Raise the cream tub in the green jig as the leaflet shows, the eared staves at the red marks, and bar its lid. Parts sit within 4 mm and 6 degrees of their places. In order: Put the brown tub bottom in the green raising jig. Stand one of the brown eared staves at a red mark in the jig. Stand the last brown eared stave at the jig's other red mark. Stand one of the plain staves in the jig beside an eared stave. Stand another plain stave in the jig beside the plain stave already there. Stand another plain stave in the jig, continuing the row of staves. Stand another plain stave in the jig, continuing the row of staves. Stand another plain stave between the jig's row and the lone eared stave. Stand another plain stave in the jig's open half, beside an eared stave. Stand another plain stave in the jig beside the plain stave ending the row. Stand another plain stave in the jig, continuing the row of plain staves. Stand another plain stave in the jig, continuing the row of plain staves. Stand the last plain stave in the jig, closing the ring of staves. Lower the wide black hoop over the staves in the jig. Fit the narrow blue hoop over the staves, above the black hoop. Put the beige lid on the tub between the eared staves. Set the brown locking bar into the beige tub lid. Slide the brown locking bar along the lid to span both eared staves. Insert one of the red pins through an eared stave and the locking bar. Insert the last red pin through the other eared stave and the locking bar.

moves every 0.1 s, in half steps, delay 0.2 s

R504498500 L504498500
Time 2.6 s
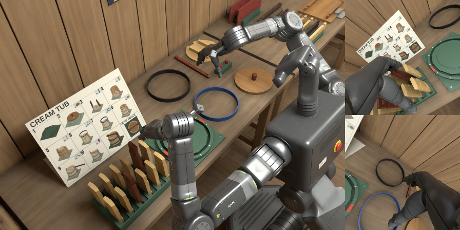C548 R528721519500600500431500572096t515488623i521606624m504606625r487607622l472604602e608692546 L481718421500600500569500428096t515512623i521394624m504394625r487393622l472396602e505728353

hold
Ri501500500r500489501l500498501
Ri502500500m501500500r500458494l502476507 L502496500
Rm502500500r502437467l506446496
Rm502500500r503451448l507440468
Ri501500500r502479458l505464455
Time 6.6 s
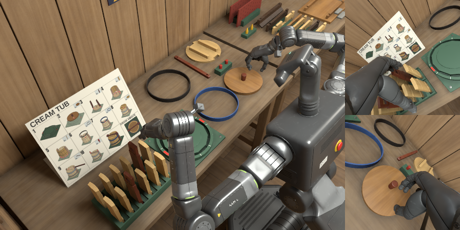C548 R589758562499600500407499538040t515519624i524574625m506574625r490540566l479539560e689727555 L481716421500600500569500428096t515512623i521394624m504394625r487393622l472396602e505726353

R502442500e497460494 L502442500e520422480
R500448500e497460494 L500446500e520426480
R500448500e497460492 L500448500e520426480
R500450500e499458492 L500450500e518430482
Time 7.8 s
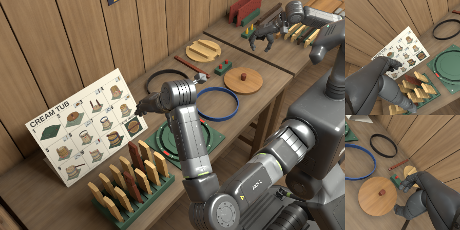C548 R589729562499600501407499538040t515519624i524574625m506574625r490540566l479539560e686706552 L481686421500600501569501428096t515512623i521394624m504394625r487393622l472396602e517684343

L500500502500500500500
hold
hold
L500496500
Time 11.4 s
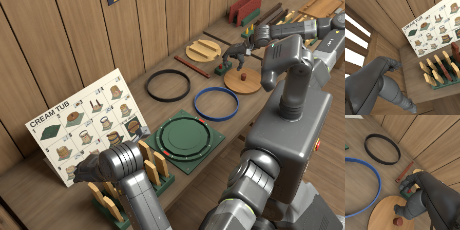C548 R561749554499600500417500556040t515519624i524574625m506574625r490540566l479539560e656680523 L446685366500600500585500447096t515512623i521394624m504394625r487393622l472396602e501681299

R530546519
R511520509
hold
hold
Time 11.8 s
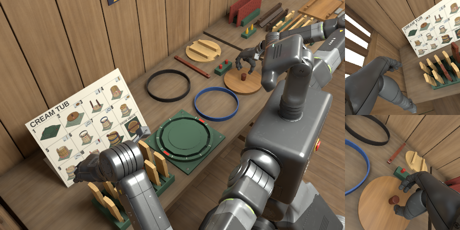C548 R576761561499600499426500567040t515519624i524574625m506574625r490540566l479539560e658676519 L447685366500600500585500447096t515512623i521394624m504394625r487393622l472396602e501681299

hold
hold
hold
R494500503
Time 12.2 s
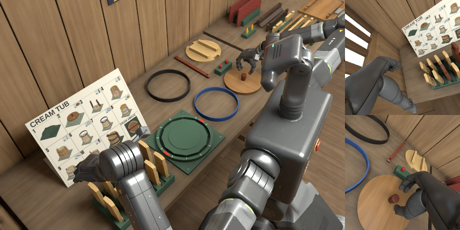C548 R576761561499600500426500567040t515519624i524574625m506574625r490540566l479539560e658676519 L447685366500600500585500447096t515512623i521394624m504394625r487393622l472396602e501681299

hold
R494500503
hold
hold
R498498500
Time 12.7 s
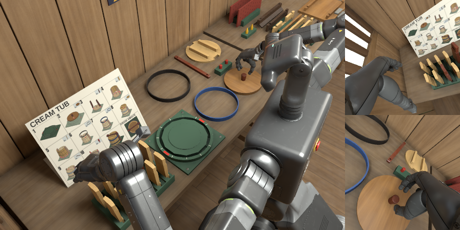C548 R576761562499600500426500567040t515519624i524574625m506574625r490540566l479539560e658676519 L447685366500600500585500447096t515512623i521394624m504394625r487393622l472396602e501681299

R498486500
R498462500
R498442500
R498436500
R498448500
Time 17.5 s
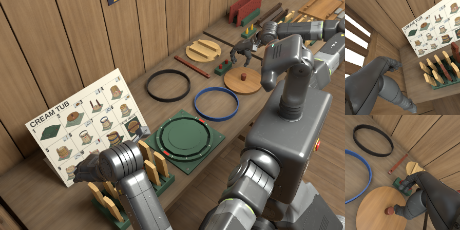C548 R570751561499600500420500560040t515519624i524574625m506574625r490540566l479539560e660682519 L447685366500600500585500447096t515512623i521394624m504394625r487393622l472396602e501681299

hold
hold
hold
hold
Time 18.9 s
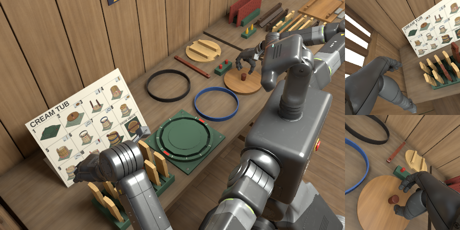C548 R576761561500600500426500567040t515519624i524574625m506574625r490540566l479539560e660681518 L447685366500600500585500447096t515512623i521394624m504394625r487393622l472396602e501681299

R496544502
R500542502
R498538500t500503500i500497500m500498500
R498524500t500505500i500495500m500496500
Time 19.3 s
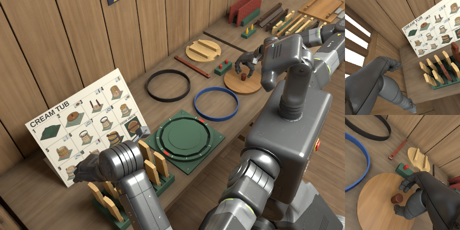C548 R575768562500600500426500567040t515519624i524574625m506574625r490540566l479539560e658683521 L446685366500600500585500447096t515512623i521394624m504394625r487393622l472396602e501681299

R498510500t500505500i500495500m500496500
Rt500504500i500495500m500496500
Rt500504500i500495500m500496500
Rt500504500i500495500m500496500
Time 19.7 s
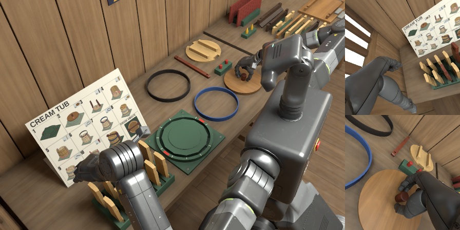C548 R575773562500600500426500567032t515524624i524570625m506571625r490540566l479539560e657685523 L447685366500600500585500447096t515512623i521394624m504394625r487393622l472396602e501681299

Rt500504500i500495500m500496500
Rt500504500i500495500m500496500
R498500500500498500500t500499500i500494500m500496500
Ri500498500m500496500
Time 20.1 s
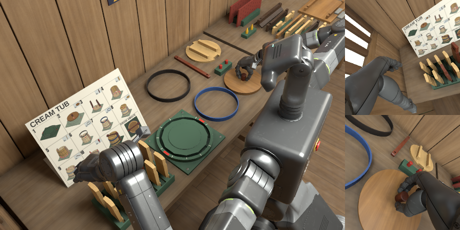C548 R575773562500600500426500567022t515528624i524563626m506566625r490540566l479539560e657685522 L447685366500600500585500447096t515512623i521394624m504394625r487393622l472396602e501681299

Ri500500499m500496500
Rm500496500
Rt500503500i500497500m500499500
Rt500508498i499494499m500498498r500500499l500500499
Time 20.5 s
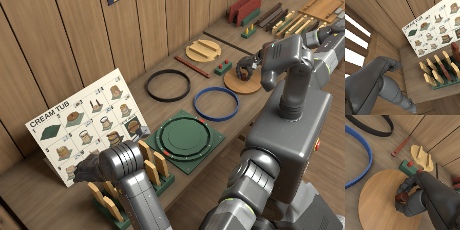C548 R575773562500600500425500567020t515527624i524561626m506561625r490540566l479539560e657685523 L446685366500600500585500447096t515512623i521394624m504394625r487393622l472396602e501681299

R500496500t501509498r500500497l501500497
R498476500t501509498i499494498m500496498
R494454499t501509498r500500497l501501497
R478444484t501511498i499493498r500500497
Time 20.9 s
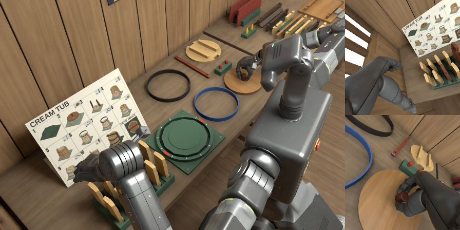C548 R575773562500600500425500567017t515528624i524560626m506561625r490540565l479539558e657685522 L446685366500600500585500447096t515512623i521394624m504394625r487393622l472396602e501681299

R458448462t501513497m500495499r500500497l500500498
R430460436t501514496i498492497m500494498r500500497l500500498
R410472420l500500498
R397482409r500501497l500501498
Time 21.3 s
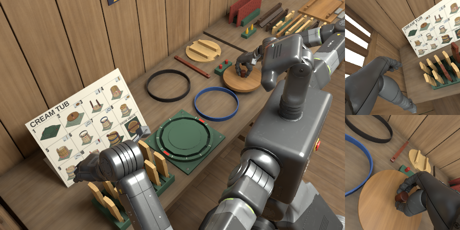C548 R572765559500600500425500567016t515529624i524560626m506561625r490540561l479540555e658683521 L447685366500600500585500447096t515512623i521394624m504394625r487393622l472396602e501681299

R395488407l500501498
R397490407
R399490407t502513496r500501499l500501499
R399490403e375560558
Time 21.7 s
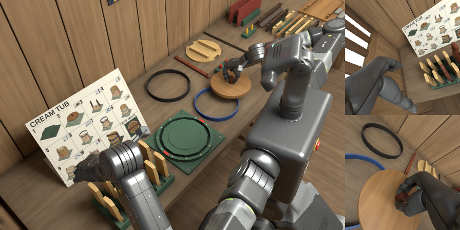C548 R554761542500600500425500567016t515529624i524560625m506560625r490541558l478541552e649691530 L446685366500600500585500447096t515512623i521394624m504394625r487393622l472396602e501681299

R401492401e358558549
R406490396r499501499
R412492392
R418490389
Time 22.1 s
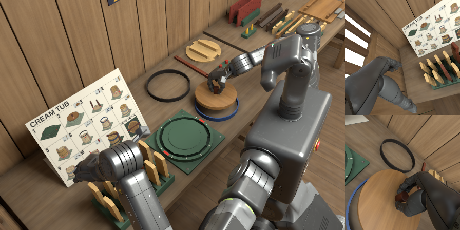C548 R535759524500600500425500567016t515529624i524560625m506560625r490541557l478542551e626702541 L446685366500600500585500447096t515512623i521394624m504394625r487393622l472396602e501681299

R421490385
R427490384e332536469
R429492382e335530453
R431496382e342526438
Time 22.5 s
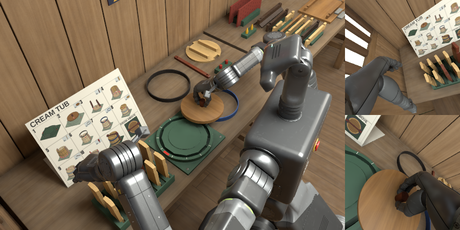C548 R519758503500600500425500567016t515529624i524560625m506560625r490542556l478542551e594713542 L446685366500600500585500447096t515512623i521394624m504394625r487393622l472396602e501681299

R437502385e357512431
R449514406e390500440
R464524435e427500452
R483522467e466506475
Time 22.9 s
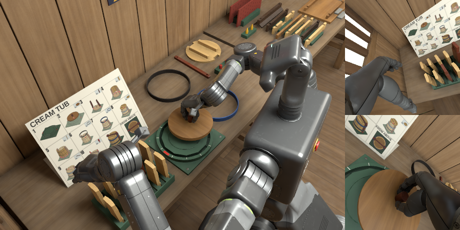C548 R505758480500600500425500567016t515529624i524560625m506560625r490542556l478542551e564718532 L446685366500600500585500447096t515512623i521394624m504394625r487393622l472396602e501681299

R495510488e487506489
Re498500498
hold
hold
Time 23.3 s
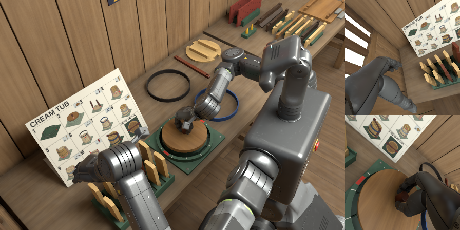C548 R500762471500600500425500567016t515529624i524560625m506560625r490542556l478542551e554718525 L446685366500600500585500447096t515512623i521394624m504394625r487393622l472396602e501680299

hold
hold
R504498502
hold
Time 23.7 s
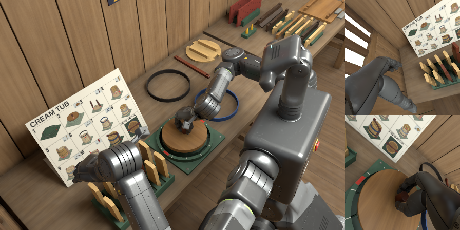C548 R500762471500600500425500567016t515529624i524560625m506560625r490542556l478542551e555718526 L446685366500600500585500447096t515512623i521394624m504394625r487393622l472396602e501680299

hold
hold
R502506502504500500500
R502514504508500499500m500495498r500501500
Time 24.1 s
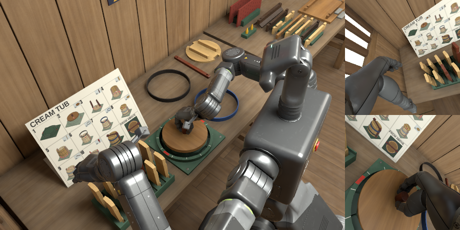C548 R501762471500600500425500567016t515529624i524560625m506560625r490542556l478542551e555718526 L446685366500600500585500447096t515512623i521394624m504394625r487393622l472396602e501680299

R502520504508500499500
R500516504
R500510502
hold
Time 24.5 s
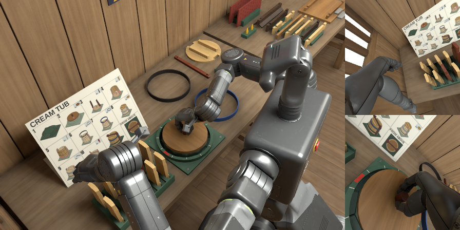C548 R501764472501600504425498567016t515529624i524560625m506560625r490543556l478542551e554719525 L446685366500600500585500447096t515512623i521394624m504394625r487393622l472396602e501680299

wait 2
Lr500502500
Li501500500m501500500r500520501l501508504
Li502500500r501551487l503537506
Li502500500m502500500r502561457l507561486
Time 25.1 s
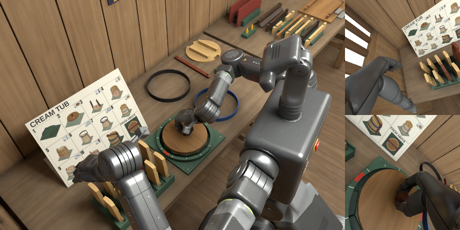C548 R501766472501600504425498567016t515529624i524560625m506560625r490543556l478542551e554720525 L446685366500600500585500447096t515512623i521394624m504394625r487394622l472396602e501680299

Lr502540448l506552460
Ll504524456
Lr501501488l500503472
Lr500500498l500500492
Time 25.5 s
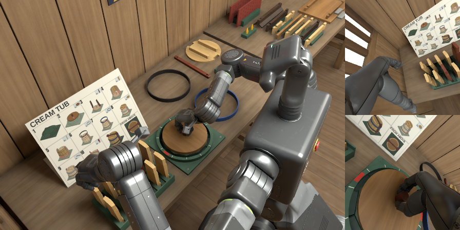C548 R501766472501600504425498567016t515529624i524560625m506560625r490543556l478542551e554720525 L446685366500600500585500447096t515512623i523395624m506394625r489459582l478458588e501680299

Rt501510498i499493498m499497499 Lr500500498l501500498
Rt500503499i500498499m500499499 Ll501500498
Rt500499500i500501500m500501500 Lr500500498l500500498
Rt500499500i500501500 Lr500500498l500500499
Rt500498500i499502500m500502500 Ll500499499
R502500502t500498500i500502500m500502500
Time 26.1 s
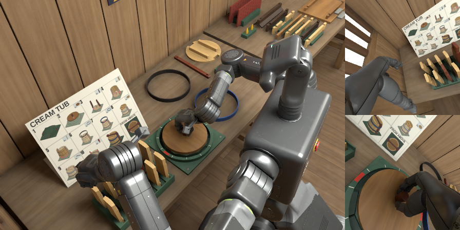C548 R501766472501600504425498566019t515528624i524561625m506562625r490543556l478542551e554720525 L446685366500600500585500447096t515512623i523394624m506394625r490460567l479462560e501680299

Rt500495500i500507500m500507500r500499501l500499501
Rt500491500i500512500m500511500r500498504l500500503
Rt500493500r500499503l501498505
Rr500499506l500499503
Rt500499500r500499505l501498503
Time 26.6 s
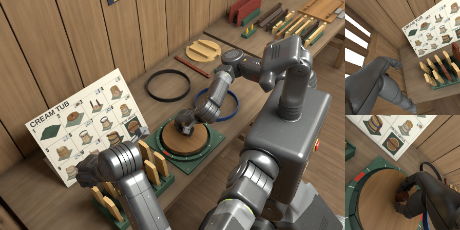C548 R501766472501600504425498566031t515522624i524569626m506569625r490542558l478541553e554720525 L446685366500600500585500447096t515512623i523394624m506394625r490460566l479461559e501680299

Rt500501500r500499505l501499503
R500494500r500500502
R500466500r500500502l500500502e486460503
R502434504r500500501e481420510
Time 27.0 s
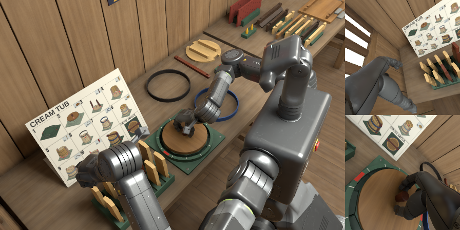C548 R501766472501600504425498566040t515519624i524574626m506574625r490540564l479539557e554720525 L446685366500600500585500447096t515512623i523394624m506394625r490460566l479461559e501680299

R512410521500498502500e496382526
R524406542498494500500e532386543
R541408571498490500500e580408563
R555412591498486500500e623436573
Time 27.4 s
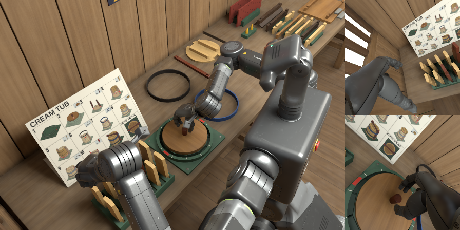C548 R501756473500600504425497566040t515520624i524574626m506574625r490540566l478539559e553707527 L446685366500600500585500447096t515512623i523394624m506394625r490460566l479461559e501680299

R562416605498484500500e651452569
R562420607498482498500e664460553
R562420609498482498500e672476538
R562420609498484500500e671488521
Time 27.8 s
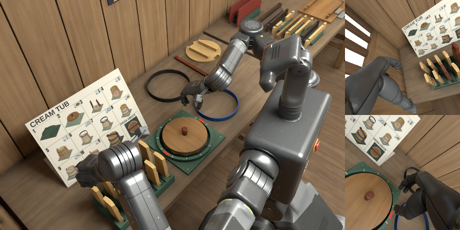C548 R510739488499600503420498560040t515520624i524574626m506574625r490540566l478539559e573693540 L446685367500600500585500447096t515512623i523394624m506394625r490460566l479461559e501680299

R562422607498484500500
R562420609498484500500
R562420609498482498500
R560424605498482498500
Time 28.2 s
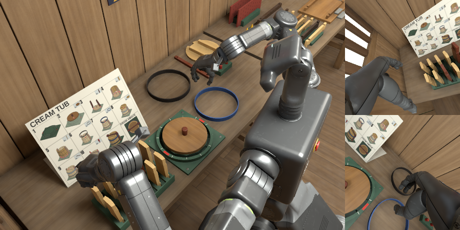C548 R522724509499600502414499550040t515520624i524574626m506574625r490540566l478539559e605689544 L446685366500600500585500447096t515512623i523394624m506394625r490460566l479461559e501681299

R553432594498484500500
R541446577500488500500
R524468546
hold
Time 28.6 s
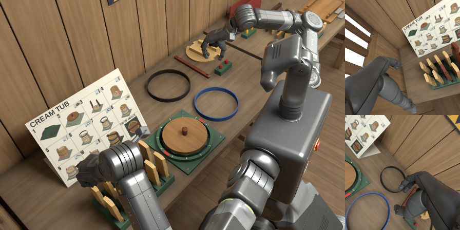C548 R534709528500600500409500540040t515520624i524574626m506574625r490540566l478539559e627689541 L446685366500600500585500447096t515512623i523394624m506394625r490460566l479461559e501681299

hold
R498500500
hold
hold
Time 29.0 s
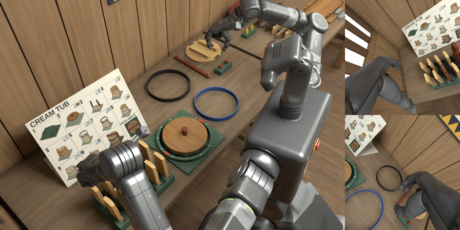C548 R537705534500600500407500538040t515520624i524574626m506574625r490540566l478539559e630690539 L446685366500600500585500447096t515512623i523394624m506394625r490460566l479461559e501681299

hold
R498500500
hold
hold
R498500502
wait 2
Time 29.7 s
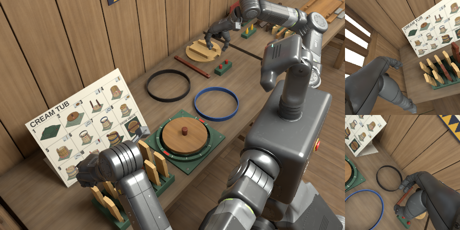C548 R537705534500600500408500538040t515520624i524574626m506574625r490540566l478539559e630690540 L446685366500600500585500447096t515512623i523394624m506394625r490460566l479461559e501681299

hold
L498504500502502498500
L496512500502508496500
L494522503503514494500e490528501
L495530507505522491500e484542503
L493538513507530491500e475552508
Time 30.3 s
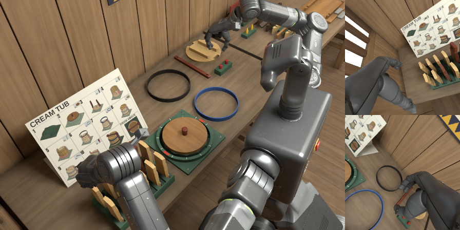C548 R537705534500600500408500538040t515520624i524574626m506574625r490540566l478539559e629690540 L446687366502600501583499444096t515512623i523394624m506394625r490460566l479461559e500682299

L492544525509538489500e469558515
L494544539509544491500
L495544555509552493500e449562539
L498540568510558495500e429572559
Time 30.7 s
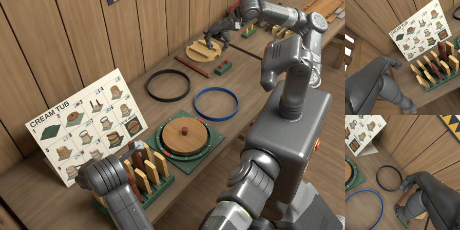C548 R536705534500600500408500538040t515520624i524574626m506574625r490540566l478539559e629690540 L445694370509599505570498428096t515512623i523394624m506394625r490460566l479461559e496691300

L502534592510568499500e411580580
L505524604508572503500e425540579
L511514603507568507500e436518574
L519504603505566510500e439506578
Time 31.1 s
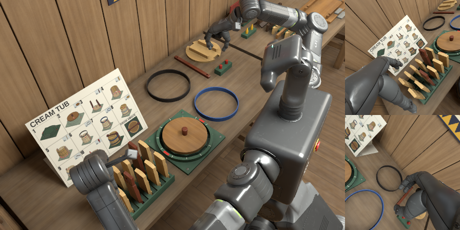C548 R536705534500600500408500538040t515520624i524574626m506574625r490540566l478539559e629690540 L445702383513599507537502407096t515512623i523394624m506394625r490460566l479461559e486701309

L523496596503564514500e446492573
L524492588501558514500e452482573
L523490578501552514500e462476564
L522490564501542512500e471476553
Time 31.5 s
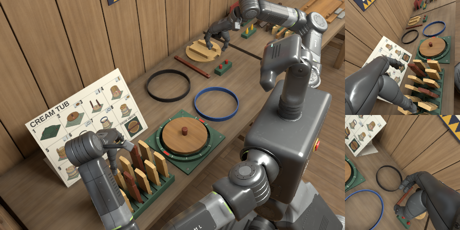C548 R536706534500600500408500538040t515520624i524574626m506574625r490540566l478539559e629690540 L449703402509599504493505400096t515512623i523394624m506394625r490460566l479461559e474703324

L518490549501532510500e480480540
L515492533501522508500e485484532
L510494517500514504500e492492519
Le497492506
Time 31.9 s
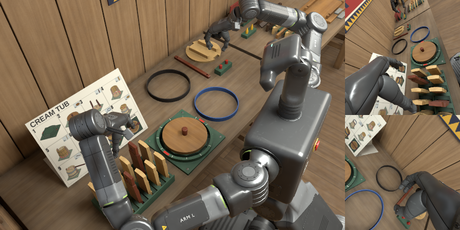C548 R536706534500600500408500538040t515520624i524574626m506574625r490540566l478539559e629690540 L452701414502600503466503406096t515512623i523394624m506394625r490460566l479461559e468699335

L500498500
hold
hold
hold
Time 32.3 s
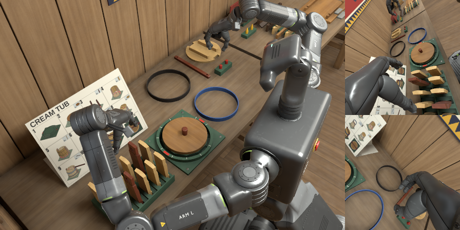C548 R536706534500600500408500538040t515520624i524574626m506574625r490540566l478539559e629690540 L453701416501600503462503407096t515512623i523394624m506394625r490460566l479461559e467697337

hold
hold
L502498498
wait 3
L503516512500512500500t500496501i500507501m500504500
L505538530500524500500t500491501i500512501m500509500
L508562547500540500500t500489501i500514500m500512500
L509576555500546502500t500487500i501512500m500512500
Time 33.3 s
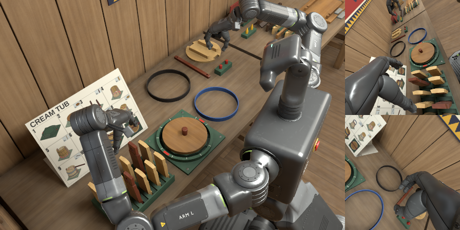C548 R536706534500600500408500538040t515520624i524574626m506574625r490540566l478539559e629690540 L453701416501600503461503408096t515511623i523397625m506395625r490460566l479461559e466698337

L509576549500540502500t500488500i501512500m500512500
L505564534500526500500t500488500i500513500m500512500
L503538514500514500500t500487500i500512500m500512500
Lt500488500i500512500m500512500
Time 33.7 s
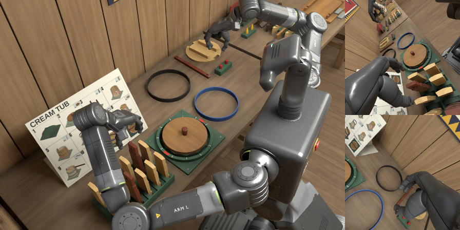C548 R536706535500600500408500538040t515520624i524574626m506574625r490540566l478539559e629690540 L454715426502600502438503422068t515495624i524415625m506410625r490460566l479461559e464704347

Lt500490500i500505500m500512500
Lt500491500i500505500m500505500
Lt500498500m500505500
L500498500t500497500
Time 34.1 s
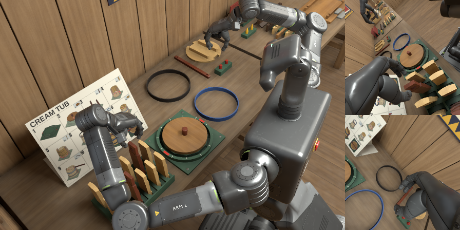C548 R536706534500600500408500538040t515520624i524574626m506574625r490540566l478539559e629690540 L455720428502600502433503426038t515481624i524429625m506426625r490460566l479461559e464706349

Lt500498499i500502499m500503499
L500506500t500499500i500501500m500501500
L498522498502500498500t500497500i500501500m500502500
L498538498t500492499i499504500m500504499r500499498l500500499
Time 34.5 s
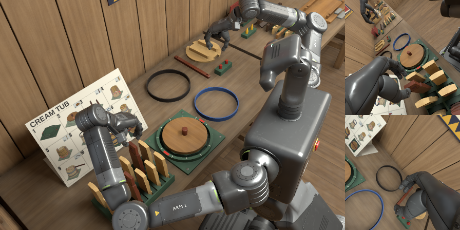C548 R536706535500600500408500538040t515520624i524574626m506574625r490540566l478539559e629690540 L455720428502600502433503426030t515476624i524432625m506431625r490460566l479461559e464706350

L498544498t500499500i500499500m501500500r500499500l500500501
L500534498t500498500i500503500m500504500l500500501
L502518498t500494501i500504501m500508501r500500501
L502504498i500507500m500507500
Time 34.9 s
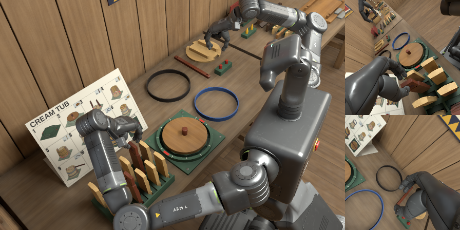C548 R536706534500600500408500538040t515520624i524574626m506574625r490540566l478539559e629690540 L454726428503600503433504426022t515471624i523434625m506434625r490459565l479461559e464709348

R502498498 Lt500492498i500504499m500503499r500500499l501500499
Lt500499500i500503500m500502500r500501500l501500500
Lt500497499i500502500m500502500
Lt501487496i499507498m499507497r500500498l500500498
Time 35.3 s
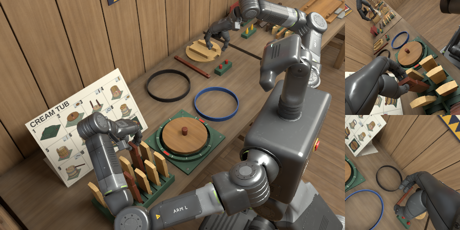C548 R536706534500600500408500538040t515520624i524574626m506574625r490540566l478539559e629690540 L454728428503600503433504426010t515465624i524440625m506440625r490459566l479461560e465710348

Lt503476490i498511495m499511494r500500497
L502488498t503476490i498512495m499511494r500500497l500500497
L502464498t502478491i498511496r500500497l501500497
L498446502m500510495r500500497
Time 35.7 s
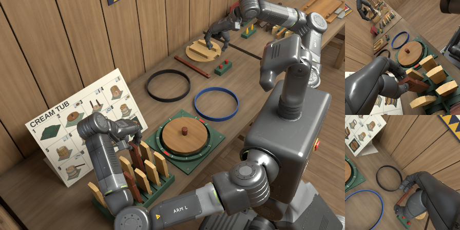C548 R536706534500600500408500538040t515520624i524574626m506574625r490540566l478539559e629690540 L454728428503600503433504426007t515463624i523442625m506442625r490460564l479461558e465710348

L493440513t502479491i498510496r500500497l501499498
L483448536t502480492m500509496r500500497l500500498e486466547
L468458569t502482493i499509497l500500498
L461468598r500499497l500500498
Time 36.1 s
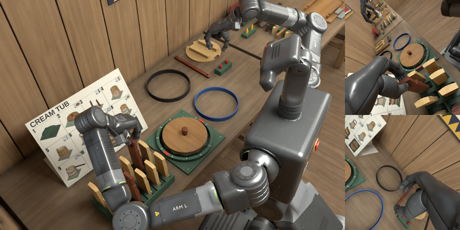C548 R536706534500600500408500538040t515520624i524574626m506574625r490540566l478539559e629690540 L454721429503600503433504426006t515463623i523442625m507442624r490460561l479460555e463707351

L469476619t501483494l500499498
L503478620m499508496
L556480603t501484494i498508497r500499499l500499499
L598482587t501485494l500499499e507496550
